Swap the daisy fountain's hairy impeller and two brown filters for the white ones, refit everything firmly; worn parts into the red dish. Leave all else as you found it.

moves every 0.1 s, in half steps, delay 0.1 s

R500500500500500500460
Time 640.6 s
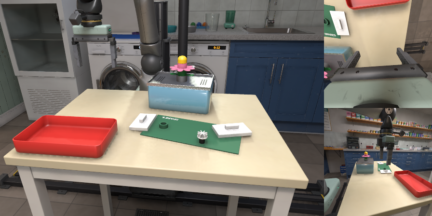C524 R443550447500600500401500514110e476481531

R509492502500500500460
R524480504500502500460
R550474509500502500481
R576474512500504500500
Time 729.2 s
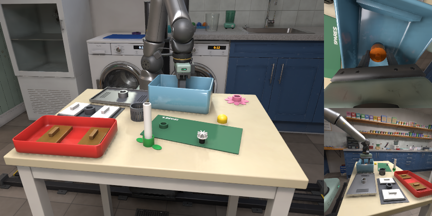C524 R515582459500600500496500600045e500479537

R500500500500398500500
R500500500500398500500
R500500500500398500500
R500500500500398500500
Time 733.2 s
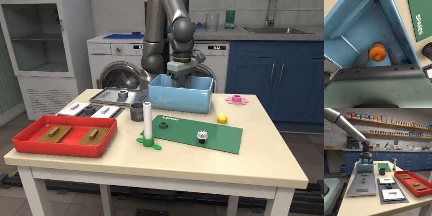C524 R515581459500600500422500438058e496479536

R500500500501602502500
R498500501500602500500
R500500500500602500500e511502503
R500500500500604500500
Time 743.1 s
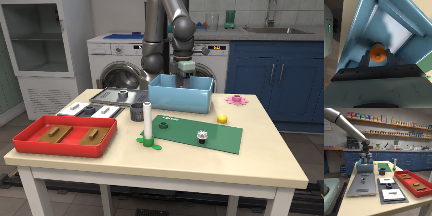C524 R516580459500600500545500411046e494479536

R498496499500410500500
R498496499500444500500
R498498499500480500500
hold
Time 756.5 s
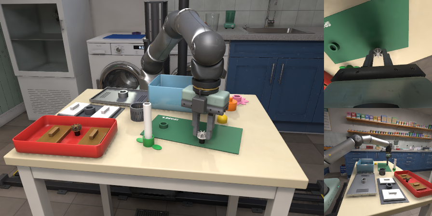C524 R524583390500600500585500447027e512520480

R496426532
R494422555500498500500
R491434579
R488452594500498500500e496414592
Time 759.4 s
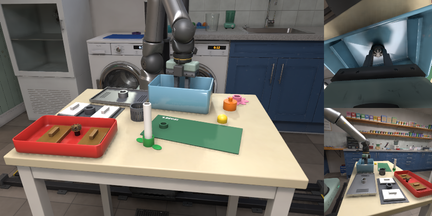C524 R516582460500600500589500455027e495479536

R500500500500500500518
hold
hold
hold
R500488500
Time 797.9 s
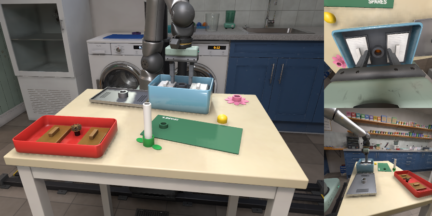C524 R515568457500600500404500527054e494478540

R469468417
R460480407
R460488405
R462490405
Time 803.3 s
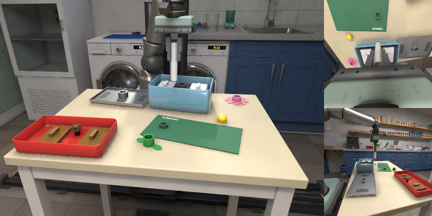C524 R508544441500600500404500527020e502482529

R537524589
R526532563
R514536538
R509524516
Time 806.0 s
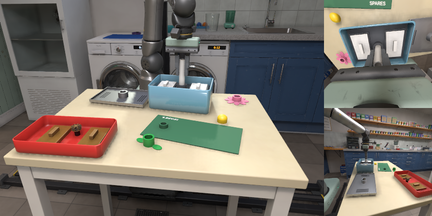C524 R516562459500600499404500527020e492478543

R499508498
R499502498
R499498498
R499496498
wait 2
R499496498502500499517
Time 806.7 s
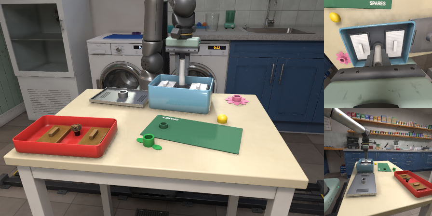C524 R516561459500600499404500527020e491478543

hold
hold
hold
R501486502500500500522
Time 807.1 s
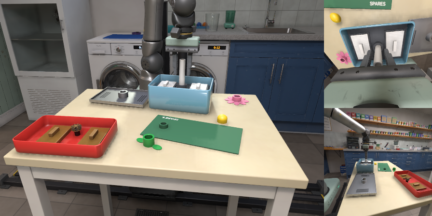C524 R516561459500600500404500527037e492478543

R501462502
R500434500
R498410501
R486412504
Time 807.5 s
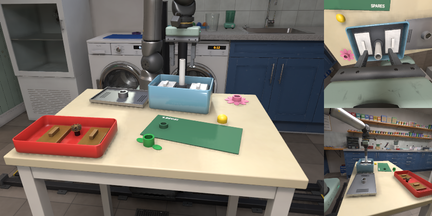C524 R516550459500600500404500527059e490477544

R469440508
R445480513
R423520521
R413548524e452500528
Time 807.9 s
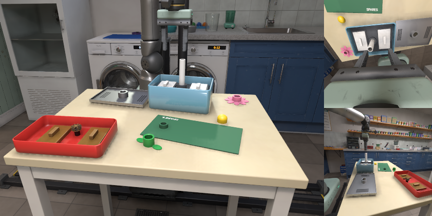C524 R507540461500600499404500527059e484477548

R413560524e455502525
R415562521e465504522
R413562522e470504521
R413562524
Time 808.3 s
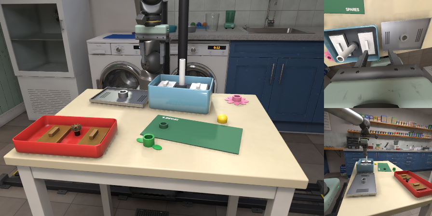C524 R487553466500600500404500527059e475477554

R413562524
R415564523
R417566523
R429562520
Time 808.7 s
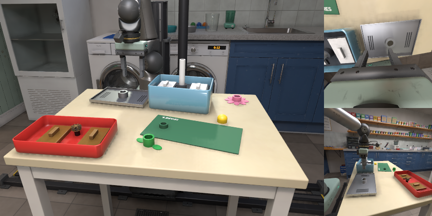C524 R468568472500600500404500527059e471478557

R449556512
R471540506
R488516503
hold
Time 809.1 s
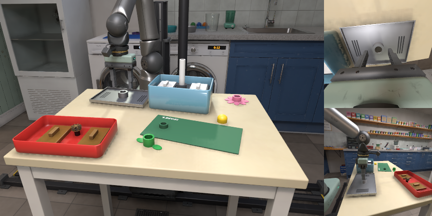C524 R458578474500600500404500527059e475477553

hold
hold
hold
R499518498
R501534498
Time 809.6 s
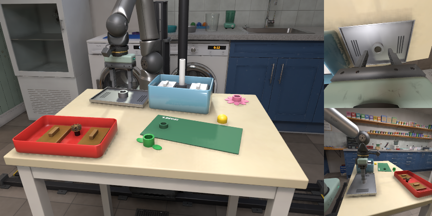C524 R458578474500600500404500527059e475477553

R501536498
R500532500
R500520500
R500506500500502500500
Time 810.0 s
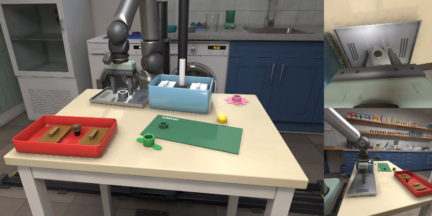C524 R458585474500600500404500527059e481477546

hold
R500500500500500500460
R498500501500500500460
R500500500500500500461
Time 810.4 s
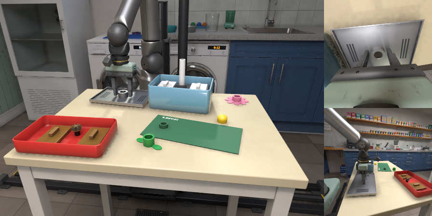C524 R458586474500600500404500527039e482477546

hold
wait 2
R500476500
R502450499
R502424499e439502556
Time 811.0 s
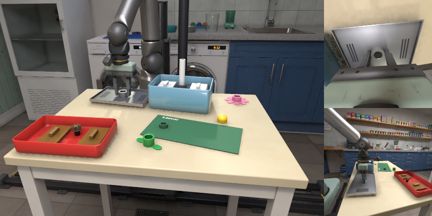C524 R458584474500600500404500527039e480477547

R506406498e437506559
R510398499e451508549
R517398495e470508533
R527402493e484506519
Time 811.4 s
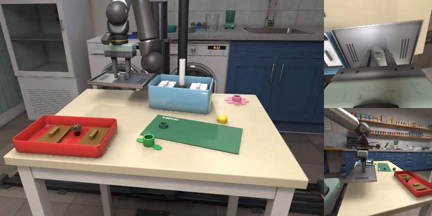C524 R459565474500600500404500528039e468478560

R539408489e496502507
R556418485e507498494
R571434480e516496483
R585454477e526494474
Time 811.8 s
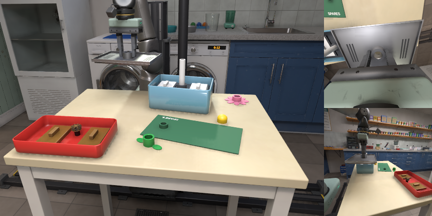C524 R468545471500600500404500528039e466479562

R593470475
R597478476
R599480475
R598482473
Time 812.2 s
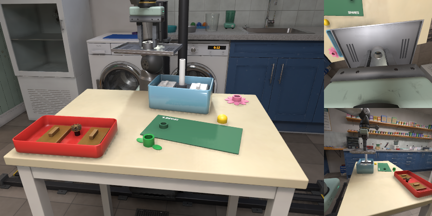C524 R485537467500600500404500528039e474477556

R596488474
R587506476
R575528479
R546542487
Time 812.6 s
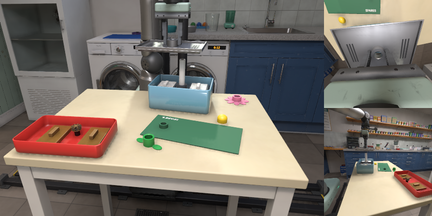C524 R509535461500600500404500528039e485477548

R519546495
R502528499
R500508500
hold
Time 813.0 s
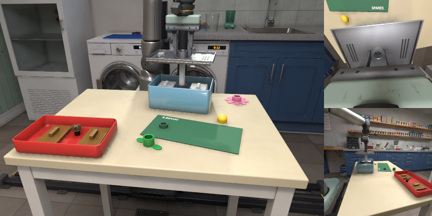C524 R516544459500600500404500527039e489477545

hold
R499500502
R499504502
R500508500
R500512500
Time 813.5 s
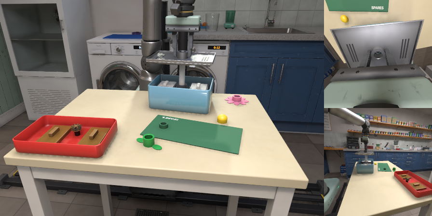C524 R516545459500600500404500527039e488477545

R500514500
R500514500
R500524500
R500536500
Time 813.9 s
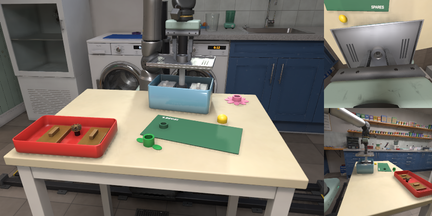C524 R516548459500600500404500527039e489477545

R500552500
R500560500
R500550500
R500532500
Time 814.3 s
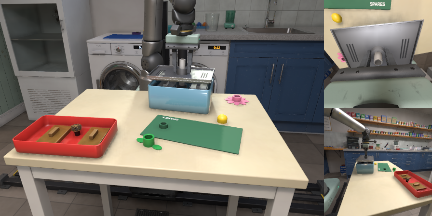C524 R516560459500600500404500527039e491478543

R500522500
R500516500
R500508500
hold
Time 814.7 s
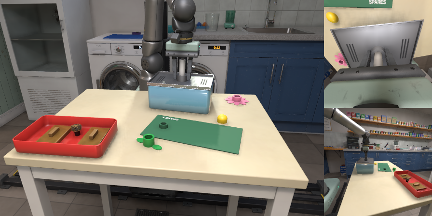C524 R516565459500600500404500527039e492478542

hold
R500500500500500500517
hold
hold
hold
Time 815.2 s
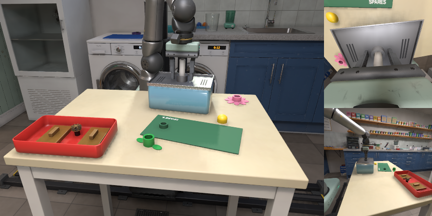C524 R516565459500600500404500527057e492478542

R500496500
R498480499500502500500
R496462493500504500500
R488456470500508500500
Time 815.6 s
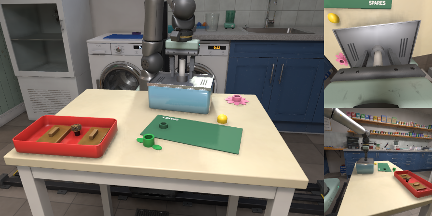C524 R515562459500600500404500528056e492478542

R478464444500510500495e537508467
R471488423500512500500
R468508413500514500500
R463522409500514500500
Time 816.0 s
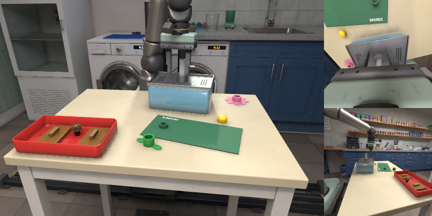C524 R510557445500600500407500536051e499480536

R463526411500514500500
R464526412500514500500
R463526411498514501500
R465526410498514501500
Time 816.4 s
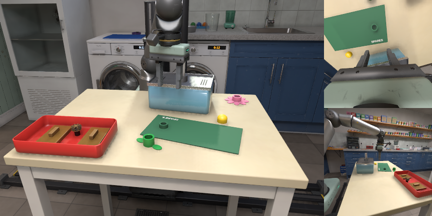C524 R502562425500600501411500546051e508488517

R465528410500514500500
R464528412500514500500
R464530412498514501500
R466536414498514501500
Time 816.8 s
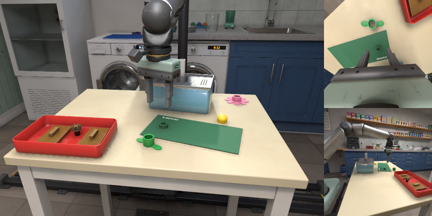C524 R494568405500600501417499556051e508500496

R468544422499512498500
R477548446498510499500
R488542470498508501500
R499524488
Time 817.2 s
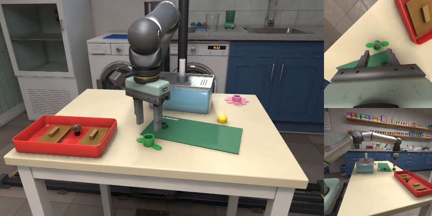C524 R488578391500600500422500563051e503515481

hold
hold
hold
R499514502500502500500e510504499
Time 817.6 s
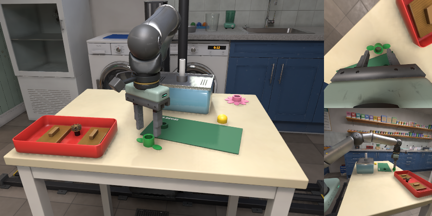C524 R488580390500600500423500563051e503517479

R499528502
R500534500
R500528500
R500518500
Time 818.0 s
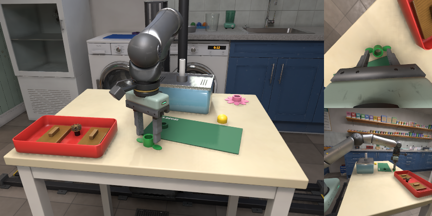C524 R488585390500600500423500564051e505518479

hold
hold
R500500500500500500460
R500500500500500500460
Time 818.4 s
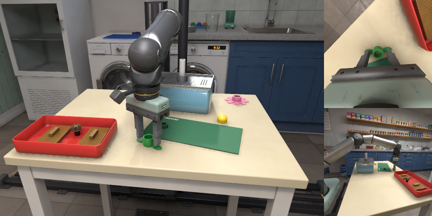C524 R488587390500600500423500564046e505518478

R500500500500500500469
hold
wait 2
R501474502500498500500
R502448508500496500500
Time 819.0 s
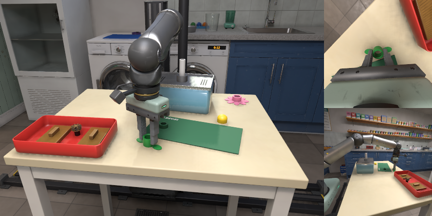C524 R488586390500600500423500564031e505518478

R510432530500492500500
R523428554500488500500
R530430573500486500500
R533440582500486500500
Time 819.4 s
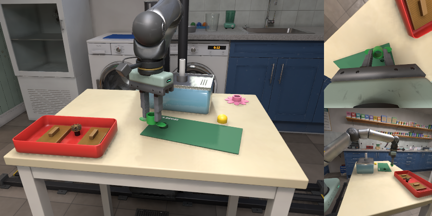C524 R491571399500600500419500558031e506510486

R536444588500486500500
R536446588502486501500
R534450588502486501500e503446586
R535450590502486499500e494450591
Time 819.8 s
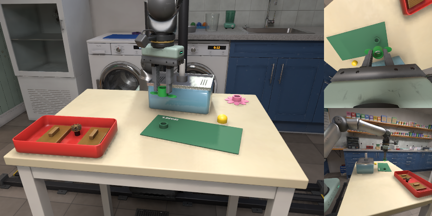C524 R499559418500600500413500549031e508494505

R537448589502486499500
R536448586502486499500
R536448588500486500500
R534450588500486500500
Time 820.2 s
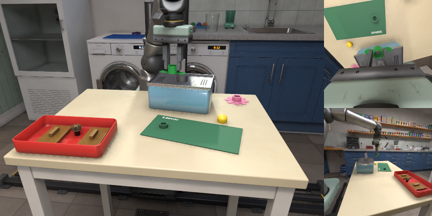C524 R507548438500600500408500539031e504483525

R536458588502486499500
R535470584502488501500
R525494562501490502500
R513516534500492500500
